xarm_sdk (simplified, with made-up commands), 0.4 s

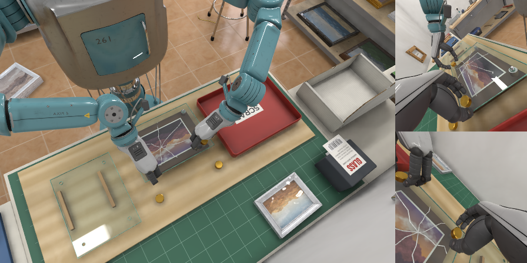R 527 -98 67, -1 0 -100, 100 8 -1, 34, tips 15 22 124, 24 71 126, 7 72 125. L 527 93 65, 0 1 -100, -11 99 1, 35, tips 15 -22 125, 24 -71 125, 6 -72 125. Base. Camera 770 -130 768, -35 28 -89, 51 86 6
right.set_servo_cartesian([526.9, -97.6, 66.8, -179.5, 0.1, 94.4])
right.set_gripper_position(303)
right.move_thumb(15.2, 22.4, 124.1)
right.move_index(23.9, 71.3, 125.7)
right.move_middle(6.6, 72.0, 125.4)
left.set_servo_cartesian([526.9, 93.0, 65.5, 179.5, -0.2, -173.9])
left.set_gripper_position(308)
left.move_thumb(15.2, -21.6, 124.6)
left.move_index(23.7, -71.2, 125.4)
left.move_middle(6.5, -71.5, 125.4)
base.move(0.0, 0.0, 0.0)

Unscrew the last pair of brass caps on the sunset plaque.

right.set_servo_cartesian([528.0, -97.2, 65.8, -180.1, 0.2, 46.6])
right.set_gripper_position(305)
right.move_thumb(15.3, 22.5, 124.1)
right.move_index(23.9, 71.8, 125.7)
right.move_middle(6.6, 72.1, 125.4)
left.set_servo_cartesian([527.0, 92.9, 64.5, 179.8, -0.3, -219.8])
left.set_gripper_position(311)
left.move_thumb(15.6, -21.0, 124.6)
left.move_index(23.7, -71.3, 125.4)
left.move_middle(6.4, -71.6, 125.3)
base.move(-0.2, 0.1, 0.0)
